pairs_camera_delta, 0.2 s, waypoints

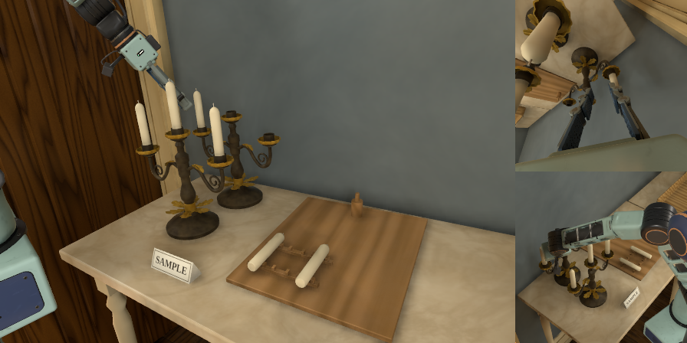R -198 -185 885, 57 64 52, -43 -30 85, 37. Camera 428, -8 -93 -37

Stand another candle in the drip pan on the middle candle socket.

position x=+40 y=+14 z=-29 rotation rx=-4.2 ry=-5.3 rz=+6.0
